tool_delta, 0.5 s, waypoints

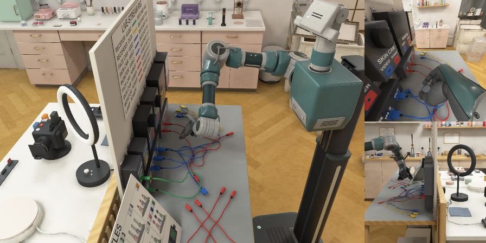R -24 829 1067, -59 78 21, 32 -2 95, 9, tips 15 30 124, 16 64 126, 6 44 74, -10 40 66, -22 39 59. Base. Camera 972, -2 58 81, 100 3 0

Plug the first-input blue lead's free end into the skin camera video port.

R455485526492498512501t500500500i500501500m500500499r500500500l500500500 B500500500
